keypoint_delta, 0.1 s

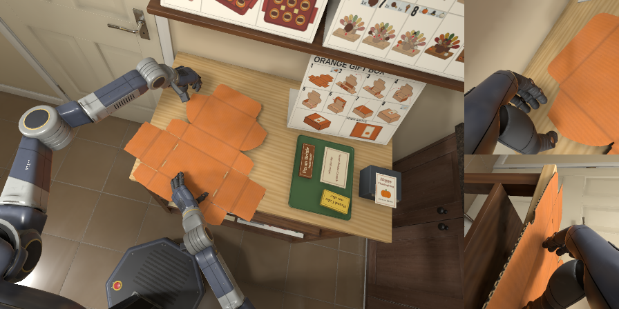R -54 953 227, 34 66 67, -88 -4 48, 93, tips 12 -7 124, 17 100 126, 4 100 125, -12 101 122, -28 100 104. L -73 854 559, 2 100 2, -69 3 -73, 43, tips 15 -18 124, 21 -76 126, 4 -76 126, -12 -76 122, -28 -79 109. Base. Camera 1876, 9 93 35, 100 -9 0

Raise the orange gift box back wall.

R500505502498500499506503495t507502501i505499500m500500500r500500500l500500500 L499500502502500503496500497t500499500r500500500 B500500500
